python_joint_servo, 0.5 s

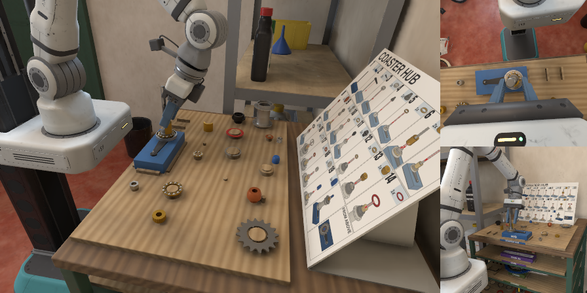R joints 14 18 113 -4 74 -9, 414 -106 956, -42 3 -91, 5 100 1, 35. Torso joints 431. Camera 618 -668 1241, -11 84 -52, 99 16 4
arm.servo_j([0.247, 0.306, 1.977, -0.076, 1.288, -0.159])
arm.gripper.move(0.035)
torso.move(0.431)

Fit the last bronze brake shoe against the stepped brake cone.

arm.servo_j([0.252, 0.203, 1.842, -0.028, 1.521, -0.067])
arm.gripper.move(0.043)
